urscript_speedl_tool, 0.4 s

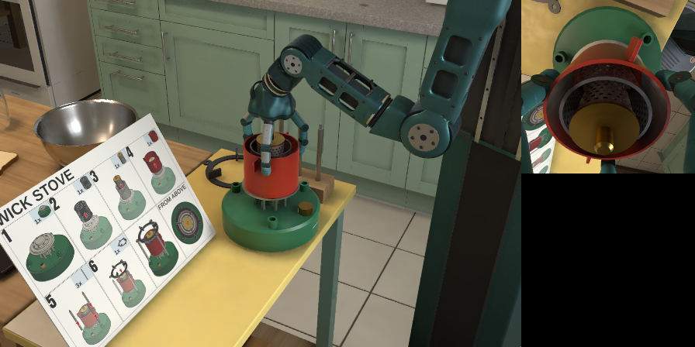R 20 631 1089, 0 100 0, 76 0 -65, 112, tips 0 -65 153, 55 32 153, -56 32 153. Base. Camera 817, 0 53 85, 100 1 0

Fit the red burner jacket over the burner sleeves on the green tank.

speedl(in_tool([-0.002, 0.002, -0.024, 0.00, 0.00, 0.00]), a=5)
rq_move(43)
set_thumb([0.000, -0.026, -0.001])
set_index([0.027, 0.016, -0.001])
set_middle([-0.027, 0.017, -0.001])
set_base([0.000, 0.000, 0.000])
